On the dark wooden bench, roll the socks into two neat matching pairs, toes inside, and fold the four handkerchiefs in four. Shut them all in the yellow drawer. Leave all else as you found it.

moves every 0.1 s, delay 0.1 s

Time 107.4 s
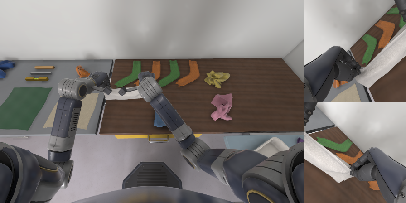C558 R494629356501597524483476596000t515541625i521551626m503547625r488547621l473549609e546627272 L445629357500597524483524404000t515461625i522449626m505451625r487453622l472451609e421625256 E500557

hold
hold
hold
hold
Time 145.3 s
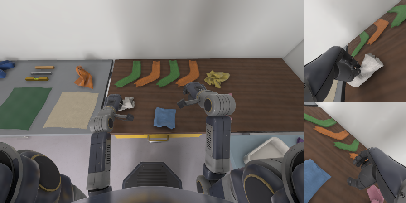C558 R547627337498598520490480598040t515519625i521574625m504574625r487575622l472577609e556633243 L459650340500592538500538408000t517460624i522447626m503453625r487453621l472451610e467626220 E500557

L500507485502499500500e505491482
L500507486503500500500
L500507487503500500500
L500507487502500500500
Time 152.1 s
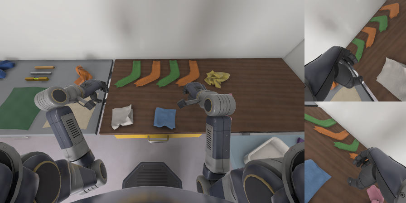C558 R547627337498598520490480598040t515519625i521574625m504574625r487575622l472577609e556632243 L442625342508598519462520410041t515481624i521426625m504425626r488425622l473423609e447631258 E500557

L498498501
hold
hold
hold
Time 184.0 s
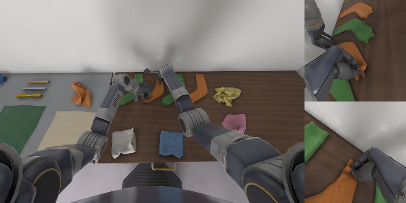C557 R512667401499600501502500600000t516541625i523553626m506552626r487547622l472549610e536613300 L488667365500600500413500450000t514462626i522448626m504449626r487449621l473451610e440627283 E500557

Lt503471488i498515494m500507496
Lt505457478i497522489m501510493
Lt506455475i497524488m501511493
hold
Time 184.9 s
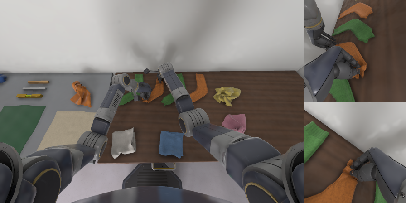C558 R513665396499600500503500600000t516541625i523553626m506552626r487547622l472549610e538612295 L489665360500600500413500451000t514459625i522447626m502451625r487453621l473451610e441626278 E500557

R501491498 L501490499
R500488498 L500488498
R500487498 L500487498
R500486499 L500486499
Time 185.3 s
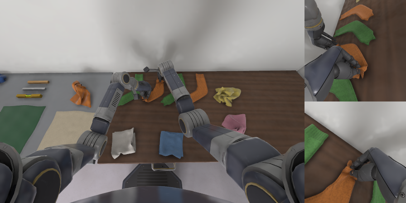C558 R513661395500600500503500600000t516541625i523553626m506552626r487547622l472549610e538612294 L489660359500600500413500451000t514459625i522447626m502451625r487453621l473451610e441625278 E500557

R501485500 L500486500
R501484500 L500485500
R500484499 L500484499
R500484498 L500484498
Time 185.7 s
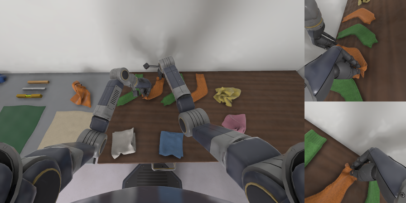C558 R513655395500600500503500600000t516541625i523553626m506552626r487547622l472549610e538611295 L489654359500600500413500451000t514459625i522447626m502451625r487453621l473451610e441624280 E500557

R500485498 L500485499
R501487499 L501487499
R502488500 L502489499
R506490499 L506491499
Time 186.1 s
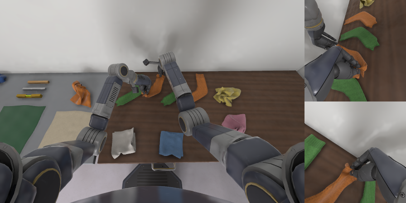C558 R513649396499600500503500600000t516541625i523553626m506552626r487547622l472549610e537611295 L489648359500600500413500451000t514459625i522447626m502451625r487453621l473451610e441623281 E500557

R511491499 L511492499
R515493499 L516492499
R518494499 L519493499
R520495499 L519495499
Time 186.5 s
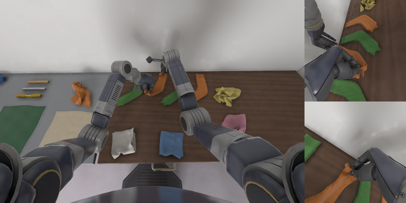C558 R519646396499600500503500600000t516541625i523553626m506552626r487547622l472549610e540611295 L496645359500600500413500451000t514459625i522447626m502451625r487453621l473451610e443622284 E500557

R519496499 L518496499
R517496499 L517497499
R516497499 L516497499
R514498499 L514498499
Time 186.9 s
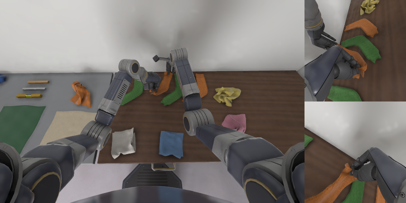C558 R527644396499600500503500600000t516541625i523553626m506552626r487547622l472549610e542612295 L503644359500600500413500451000t514459625i522447626m502451625r487453621l473451610e445620286 E500557

R512499499 L512499499
R509499498 L509499499
hold
hold
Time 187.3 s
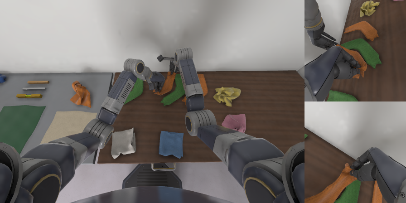C558 R531644395499600500503500600000t516541625i523553626m506552626r487547622l472549610e544613295 L507644359500600500413500451000t514459625i522447626m502451625r487453621l473451610e447620287 E500557

hold
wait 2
R499499500
L499500499
hold
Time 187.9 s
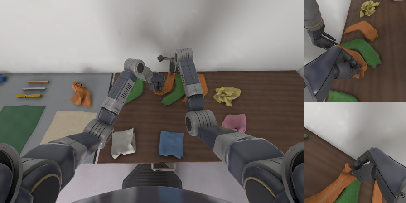C558 R531644396499600500503500600000t516541625i523553626m506552626r487547622l472549610e544612295 L507644359500600500413500451000t514459625i522447626m502451625r487453621l473451610e447620287 E500557

hold
L500499499
hold
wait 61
R505499499 L505499499
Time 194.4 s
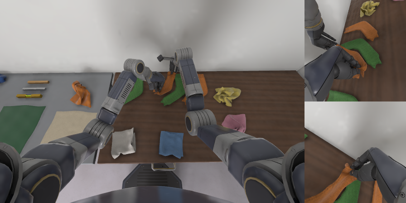C558 R531644396499600500503500600000t516541625i523553626m506552626r487547622l472549610e544612295 L507644359500600500413500451000t514459625i522447626m502451625r487453621l473451610e446620287 E500557

R510498499 L510499499
R512498499 L512499499
R512498499 L512499499
R513499499 L513498499
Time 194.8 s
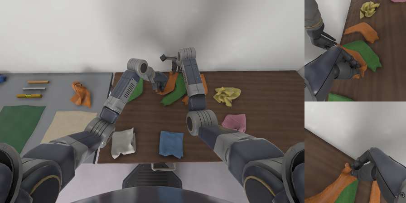C558 R535644396499600500503500600000t516541625i523553626m506552626r487547622l472549610e546613295 L512644359500600500413500451000t514459625i522447626m502451625r487453621l473451610e449619288 E500557

R513499499 L513498499
R514498499 L513498499
R514498499 L514499499
R515499499 L515499499
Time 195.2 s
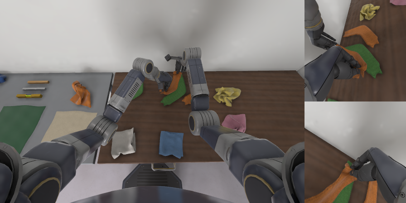C558 R542643396499600500503500600000t516541625i523553626m506552626r487547622l472549610e548613295 L518643359500600500413500451000t514459625i522447626m502451625r487453621l473451610e451617290 E500557

R516499499 L516499499
R518498499 L517498499
R518498499 L518499499
R518498499501500500500 L519499499
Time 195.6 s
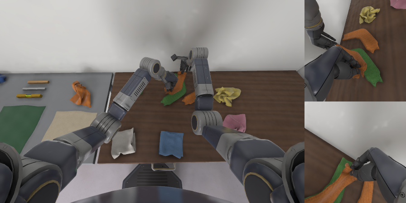C558 R549643396499600500503500600000t516541625i523553626m506552626r487547622l472549610e550613295 L525643360500600500413500451000t514459625i522447626m502451625r487453621l473451610e455615292 E500557

R520498499 L520499499
R520499499 L520498499501500499500
R521499499 L520498499
R521499499 L521499499
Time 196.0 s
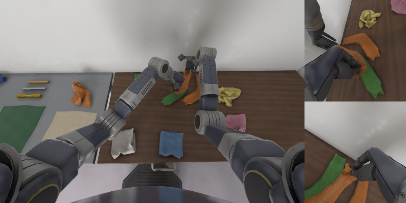C558 R558643396499600500503500600000t516541625i523553626m506552626r487547622l472549610e554613295 L534643360500600500413500451000t514459625i522447626m502451625r487453621l473451610e460612294 E500557

R521498499 L521499499
R520499499 L520499499
R521499499 L520499499
R521499499 L521500499
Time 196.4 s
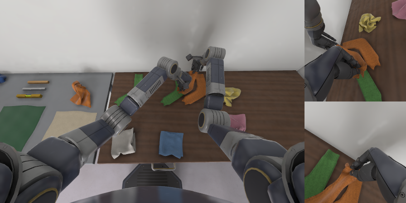C558 R568643396499600500503500600000t516541625i523553626m506552626r487547622l472549610e557612295 L544643360500600500413500451000t514459625i522447626m502451625r487453621l473451610e466608296 E500557

R521500499 L521500499
R521503498 L521502498
R522504498 L521505497
R521506497 L521506497
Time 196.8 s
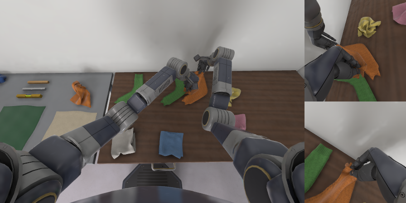C558 R578644396499600500503500600000t516541625i523553626m506552626r487547622l472549610e561611296 L554644359500600500413500451000t514459625i522447626m502451625r487453621l473451610e472604297 E500557

R519507497 L520508497
R517509497 L516508498
R513509498 L512509498
R508509498 L508509497
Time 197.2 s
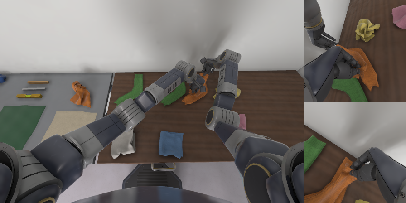C558 R585649395499600500503500600000t516541625i523553626m506552626r487547622l472549610e564610296 L561648359500600500413500451000t514459625i522447626m502451625r487453621l473451610e479600297 E500557

R504508498 L504508498
R501508498 L501507499
R499507499 L499507499
R498507499 L498507498
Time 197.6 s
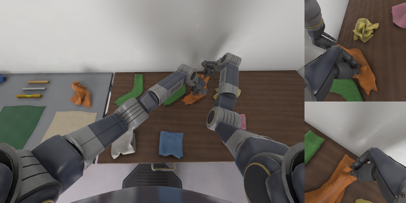C558 R587652395499600501503499600000t516541625i523553626m506552626r487547622l472549610e564611295 L563652359501600500413501451000t514459625i522447626m502451625r487453621l473451610e480599296 E500557

R498507499 L498508498
R498507499 L498507499
R498506499 L498506499
R498506499 L498506499
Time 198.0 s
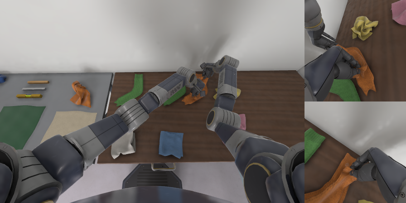C558 R586656395499600500503500600000t516541625i523553626m506552626r487547622l472549610e564611295 L562656359500600500413501451000t514459625i522447626m502451625r487453621l473451610e481599296 E500557

R498506500 L498506499
R498505500 L497505500
R498505500 L497506499
R497505500 L497505499
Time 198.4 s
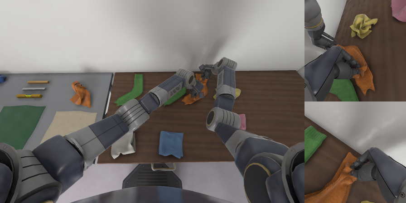C558 R586659395499600500503500600000t516541625i523553626m506552626r487547622l472549610e564611295 L562659359501600500413501451000t514459625i522447626m502451625r487453621l473451610e481599295 E500557

R497504500 L497505499
R497504499 L497504499
R497504499 L497504499
R497504499 L497504499
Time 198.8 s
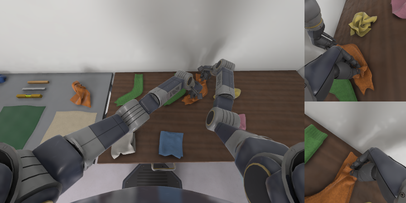C558 R585662396499600500503500600000t516541625i523553626m506552626r487547622l472549610e564611295 L561661359501600500413501451000t514459625i522447626m502451625r487453621l473451610e481599295 E500557

R497503500 L496503500
R497503500 L496503500
R497502499 L497503499
R498501499 L498501498
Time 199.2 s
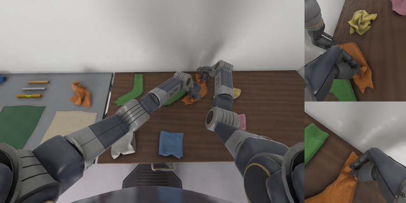C558 R584663396499600500503500600000t516541625i523553626m506552626r487547622l472549610e563611295 L560663360501600500413501451000t514459625i522447626m502451625r487453621l473451610e481599295 E500557

hold
L498499499
hold
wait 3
L498498498
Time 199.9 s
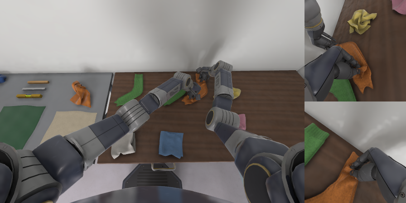C558 R584664396499600500503500600000t516541625i523553626m506552626r487547622l472549610e563611295 L560664360501600500413501451000t514459625i522447626m502451625r487453621l473451610e481599295 E500557

hold
hold
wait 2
R499499500t505541476i496476488m499488493 L497499497i497525488
R499500501t503528486i497487494m498495496r500506501l499506501 L496500497t504471486i498515493m502503497r500493501l499495500
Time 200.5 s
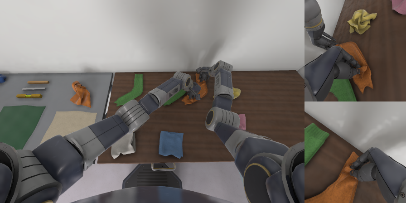C558 R584664396499600500503500600000t516541625i523553626m507552626r487547622l472549610e563611295 L560663360501600500413501451000t514459625i522447626m502451625r487453621l473451610e480600295 E500557

R499500502t500501497i499507500m498510499r499516501l497517501 L496501497t502499497i499493500m502487501r499483501l497480501
R499501501t499479500i499518499m498518500r500524500l499522500 L496501497t501520499i499482499m501477501r500474501l499477501
R499500502t499475500i499519499m499516500r500517500l502520499 L496500497t501525500i499481500m501483500r501484500l500481499
R499499502t499478501i500516499m499513500r501509499 L496499497t500523501i500484499m501486500r501491499l502490499
